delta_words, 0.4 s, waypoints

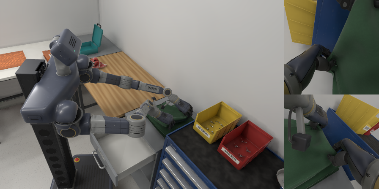R 255 983 894, 25 96 10, 96 -23 -18, 1, tips 22 46 121, 21 65 126, 5 60 125, -13 55 122, -27 57 109. L 409 986 998, 55 82 15, -57 24 79, 0, tips 23 -46 121, 23 -63 127, 4 -60 125, -12 -54 121, -27 -55 109. Base. Camera 1857, 5 63 77, 100 -8 0

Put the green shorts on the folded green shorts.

R right 5 down 13 near 15 tipaway 0 close 1t499528483i498472489m500490495r501500500l500500500 L right 7 down 11 near 14 tipright 1 close 1t497472483i497529488m500509495r500500500l500500500 B500500500
